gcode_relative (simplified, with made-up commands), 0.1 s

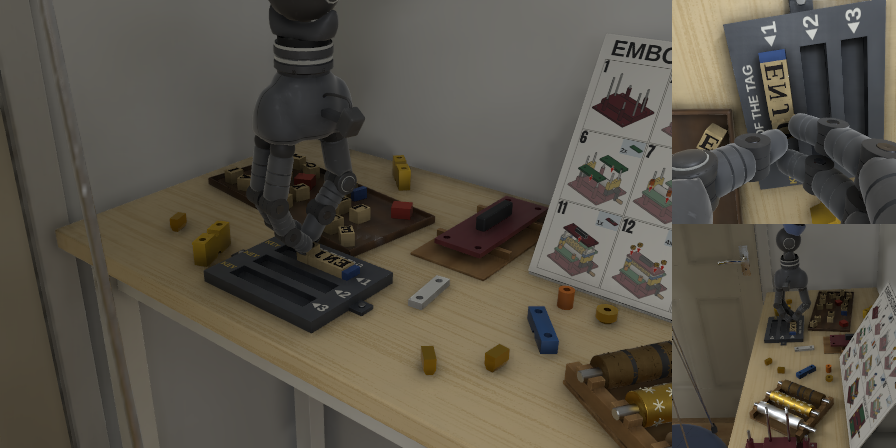R 574 -100 51, 0 3 -100, -81 58 2, 0, tips 0 -9 176, 15 13 179, -15 5 176. Base. Camera -155 -378 423, 86 28 -43, 31 -95 -2

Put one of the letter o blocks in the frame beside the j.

G91 G1 X-0.3 Y-0.9 Z-1.3
